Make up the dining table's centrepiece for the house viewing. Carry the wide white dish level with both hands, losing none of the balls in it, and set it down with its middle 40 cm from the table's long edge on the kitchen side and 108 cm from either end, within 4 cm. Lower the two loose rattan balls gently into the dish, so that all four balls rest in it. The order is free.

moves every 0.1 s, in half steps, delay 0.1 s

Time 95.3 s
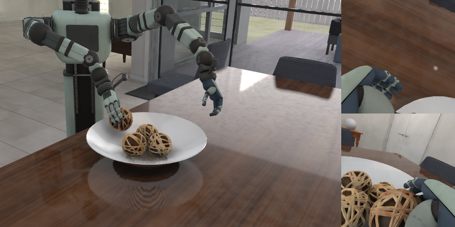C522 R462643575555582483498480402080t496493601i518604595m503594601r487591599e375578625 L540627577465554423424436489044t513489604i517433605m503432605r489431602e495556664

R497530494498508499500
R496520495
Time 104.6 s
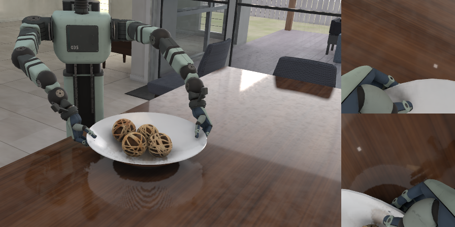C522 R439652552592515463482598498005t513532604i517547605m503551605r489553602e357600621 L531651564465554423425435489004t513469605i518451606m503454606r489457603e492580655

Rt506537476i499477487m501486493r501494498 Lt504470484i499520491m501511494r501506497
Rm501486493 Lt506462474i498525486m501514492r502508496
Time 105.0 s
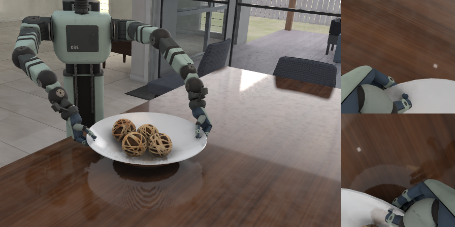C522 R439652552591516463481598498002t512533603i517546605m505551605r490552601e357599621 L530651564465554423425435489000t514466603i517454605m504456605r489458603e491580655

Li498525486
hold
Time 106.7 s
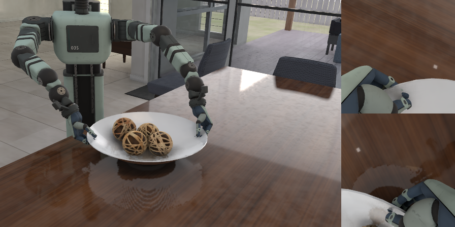C522 R439648552591517463480598497002t512534603i518546604m505551605r490553602e355597620 L532647565466554423424436489000t515466603i518454606m503455606r490457603e492574655

R531452538498498495500 L516454541t502466477e509466512
R545462548498496495500 L526464551499498502500e516468520
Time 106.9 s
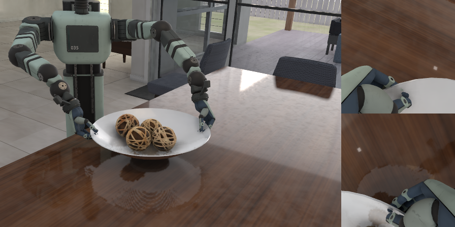C522 R441644555591517463481598497002t512534603i518545604m501552605r490552601e354596620 L535643569467554423424436488000t515465603i518453606m503455606r490457603e492569657

R552476554500494496500 L534478558499496502500
R553488557 L538488564
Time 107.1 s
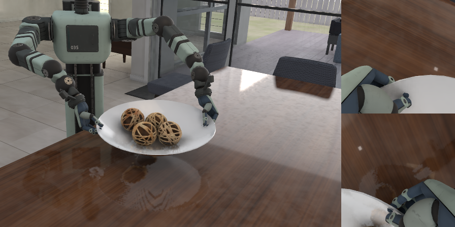C522 R446642560592517465481598496002t512533603i518546604m500551605r490551601e355596620 L540642576468554422424436487000t515465603i518453606m503455606r490458603e495565660

R553488557500496496500 L537490562500498500500
R553490557500496496500 L536492563499498502500
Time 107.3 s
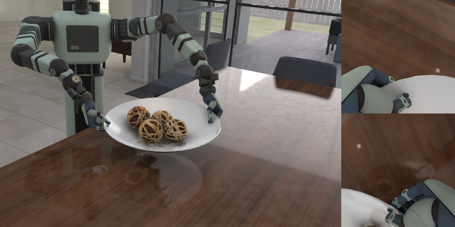C522 R452642565592517466481598496002t512533603i518546604m500551605r490551601e357597620 L545641582469554422424436486000t515465603i518453606m503455606r490458603e497563663

R555490558500496496500 L536492563499498502500
R556490561500496496500 L538492564497498501500t501467479m501515491r501509495
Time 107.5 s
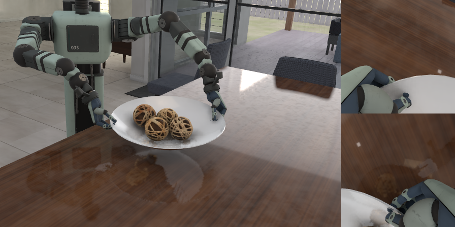C522 R457642571593517467480598496002t512533603i518546604m500551605r490551601e360597621 L550641589470554422425436485000t515465603i518453606m503455606r490458603e500562666

R556490561501494494500 L536492563498498499500
R554490560 L536492563500498500500
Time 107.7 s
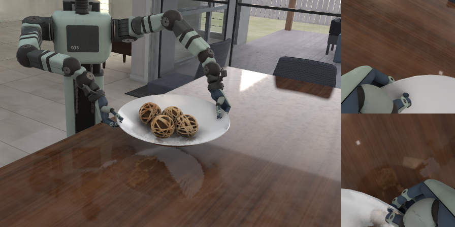C522 R462642576593517468481598496002t512533603i518546604m500551605r490551601e363597622 L555641595471554421425436484000t515465603i518453606m503455606r489458602e503560670

R554492560500496496500 L535490561499498502500
R555492558500496496500e545512518 L535492561499498502500
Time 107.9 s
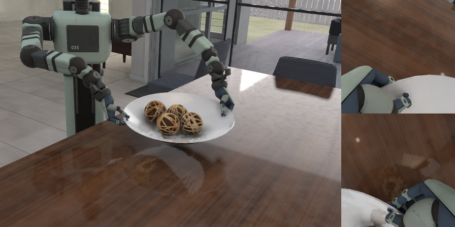C522 R467642582594517469481598495002t512533603i518546604m500551605r490551601e366598623 L560641602472554421425436483000t515465603i518453606m504455606r488458602e506560674

R557490559501496494500i498480489m504484492r500497499 L537494562499498502500
R556490561501496494500 L535492561499498502500
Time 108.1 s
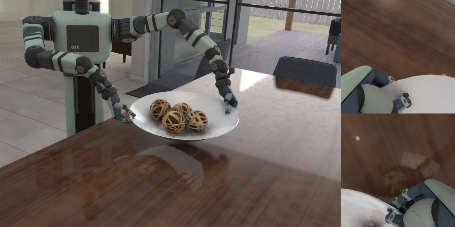C522 R473642587594517470481598495002t513533603i518546604m502551605r490551601e370599624 L565641608473554420425436482000t515465603i518453606m504455606r488458602e509560677

R556490561500496496500 L534492562499498502500t500467479i498527485r503510495
R554490560500496496500m498487494 L535490561497498501500
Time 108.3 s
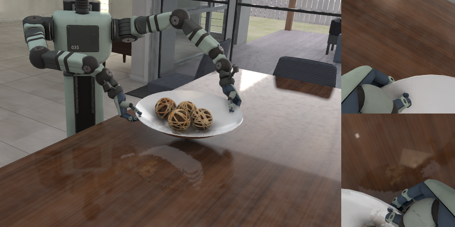C522 R478642592594517471481598495001t513534603i518546604m507550604r490552601e374599626 L570641615474554420426436481000t515465603i518453606m504455606r489458602e511561681

R556490561500494496500 L535492561498498499500
R556492561 L535494561500498500500
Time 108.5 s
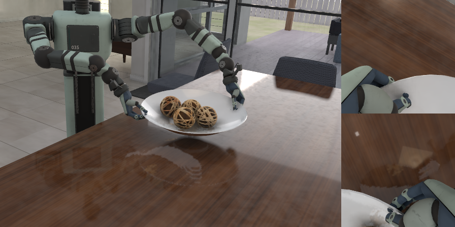C522 R483642598595517473481598495002t512534603i518546604m504550605r490552601e379599628 L575641622475554420426436480000t514465603i517453606m504455606r489458603e514562686

R554494560500496496500t509535477m500486493r500496499 L534496558499498502500
R551502556501496494500 L530502553
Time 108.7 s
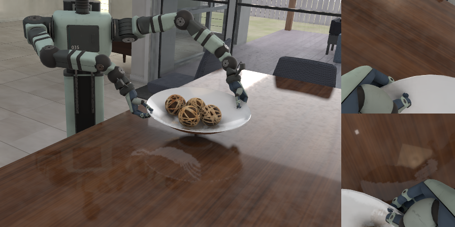C522 R489642603595517474481598494002t512534603i518546604m503551605r490551601e383599631 L580642628476554419426436479000t514465603i517453606m504455606r489458603e516564690

R545510548501496494500 L523510545t499468480
R533516539500496496500 L514516533500498500500
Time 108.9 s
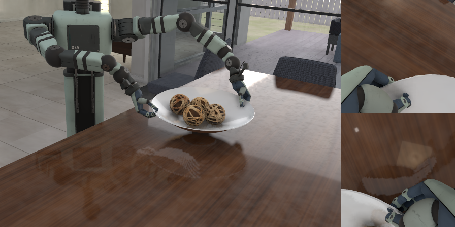C522 R493644607595517475481598494002t513534603i518546604m504551605r489552601e387600633 L584644633476554419426436479000t514465603i517453606m504455606r489458603e518567693

R525520530 L506520522
R516520520 L499520511
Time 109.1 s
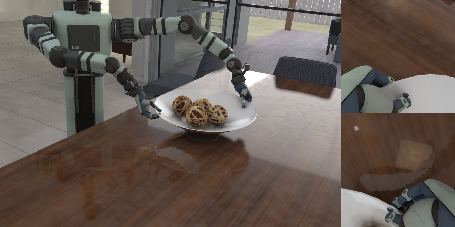C522 R495647609595517475481598494002t513534603i518546604m504551605r489552601e389601635 L587647636477554419426436478000t514465603i517453606m504455606r489458603e519570694

R511516517 L495516504
R507510516 L492510502
